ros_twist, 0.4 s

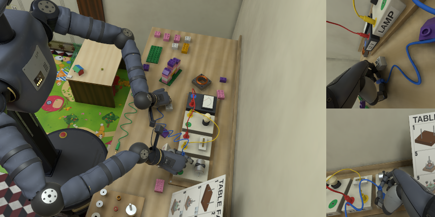R 683 -141 85, 29 61 -73, 90 -43 0, 2, tips 19 34 106, 20 57 108, 7 45 62, -10 43 55, -22 42 50. L 538 159 0, -25 46 -85, -88 -48 0, 8, tips 18 -30 106, 18 -64 107, 6 -44 74, -10 -40 66, -22 -39 59. Base. Camera 644 -663 1104, -6 58 -81, 99 15 4

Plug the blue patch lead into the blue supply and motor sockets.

right_twist: {linear: {x: 0.000, y: 0.000, z: 0.000}, angular: {x: 0.00, y: 0.00, z: 0.00}}
right_gripper: {position: 0.000}
right_thumb: {thumb_x: 0.000, thumb_y: 0.000, thumb_z: 0.000}
right_index: {index_x: 0.000, index_y: 0.000, index_z: 0.000}
right_middle: {middle_x: 0.000, middle_y: 0.000, middle_z: 0.000}
right_ring: {ring_x: 0.000, ring_y: 0.000, ring_z: 0.000}
right_little: {little_x: 0.000, little_y: 0.000, little_z: 0.000}
left_twist: {linear: {x: 0.000, y: 0.000, z: 0.000}, angular: {x: 0.00, y: 0.00, z: 0.00}}
left_gripper: {position: 0.002}
left_thumb: {thumb_x: -0.001, thumb_y: -0.008, thumb_z: 0.000}
left_index: {index_x: 0.001, index_y: 0.010, index_z: -0.001}
left_middle: {middle_x: 0.000, middle_y: 0.000, middle_z: 0.000}
left_ring: {ring_x: 0.000, ring_y: 0.000, ring_z: 0.000}
left_little: {little_x: 0.000, little_y: 0.000, little_z: 0.000}
cmd_vel: {linear: {x: 0.000, y: 0.000}, angular: {z: 0.000}}
